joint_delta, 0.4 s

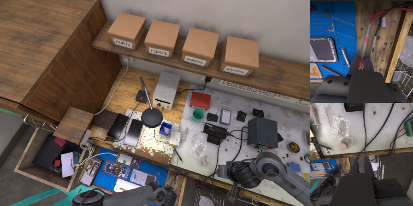R joints -32 57 -9 129 -71 -50 132, 171 -322 965, 1 0 -100, -32 -95 0, 20. L joints 14 3 -98 64 -26 -57 87, 89 -55 732, -1 0 -100, -55 -83 0, 19. Torso joints 639. Base. Head -6 66. Camera 219 -6 1749, 41 -4 -91, -10 -99 0

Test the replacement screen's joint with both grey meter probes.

R498501502500501501499500 L499498499497502502499481 B500500500 E501500
